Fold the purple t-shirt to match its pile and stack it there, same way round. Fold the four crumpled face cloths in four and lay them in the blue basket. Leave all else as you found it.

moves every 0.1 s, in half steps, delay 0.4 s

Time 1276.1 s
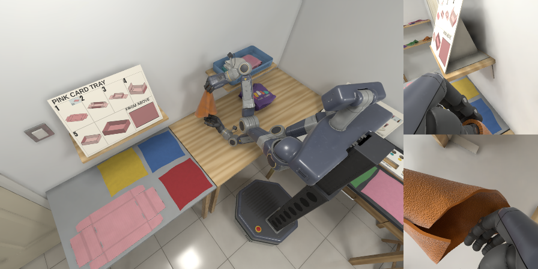C555 R512767469403475503504497600034t515522624i521571625m504571625r487571622l472574609e617738419 L511697475459586531585524546000t513462625i521450626m504450626r487453622l473451610e570720424

L503526503
L506526503
L506524503
L503524503
L503522503
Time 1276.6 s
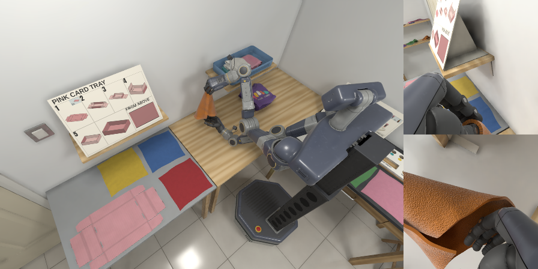C555 R512767469403475503504497600034t515522624i521571625m504571625r487571622l472574609e617738419 L511703476459586531585524546000t513462625i521450626m504450626r487453622l473451610e570724422

L504514501
L503504500
hold
L503498497
hold
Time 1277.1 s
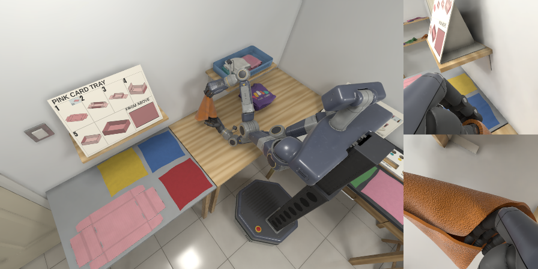C555 R512767469403475503504497600034t515522624i521571625m504571625r487571622l472574609e617738419 L511708477459586531585524546000t513462625i521450626m504450626r487453622l473451610e571728421

hold
hold
hold
hold
hold
